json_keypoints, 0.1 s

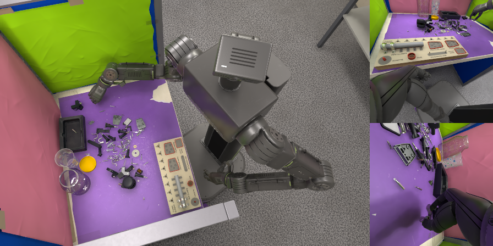R 370 -505 33, 26 -42 -87, 85 52 0, 11, tips 13 22 104, 12 56 105, 6 36 57, -8 34 52, -18 34 46. L 120 126 42, -48 -49 -73, -88 30 38, 81, tips 13 10 103, 18 -89 104, 3 -90 105, -11 -90 102, -24 -88 86. Base. Camera 457 249 1385, -25 -26 -93, -79 61 4
{"right": {"points": [339.1, -453.8, 137.4, 356.7, -512.8, 33.2, 383.2, -496.5, 33.1], "thumb": [12.7, 22.2, 104.3], "index": [12.4, 55.6, 105.5], "middle": [5.7, 36.4, 57.5], "ring": [-8.4, 34.1, 51.5], "little": [-18.2, 34.0, 45.9]}, "left": {"points": [177.4, 185.2, 128.8, 75.5, 141.6, 60.5, 163.6, 111.3, 22.6], "thumb": [12.7, 10.4, 103.3], "index": [17.7, -89.0, 104.3], "middle": [3.3, -89.5, 105.2], "ring": [-10.5, -90.1, 102.1], "little": [-23.7, -87.9, 85.7]}, "base": [0.0, 0.0, 0.000]}

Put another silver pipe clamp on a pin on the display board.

{"right": {"points": [339.2, -453.9, 146.0, 361.7, -510.0, 41.8, 378.7, -499.5, 41.7], "thumb": [13.2, 27.6, 103.1], "index": [13.2, 49.8, 104.2], "middle": [5.7, 36.4, 57.4], "ring": [-8.5, 34.3, 51.4], "little": [-17.9, 33.9, 45.8]}, "left": {"points": [177.4, 185.3, 128.7, 75.6, 141.7, 60.5, 163.7, 111.4, 22.5]}, "base": [-0.1, -0.1, 0.000]}
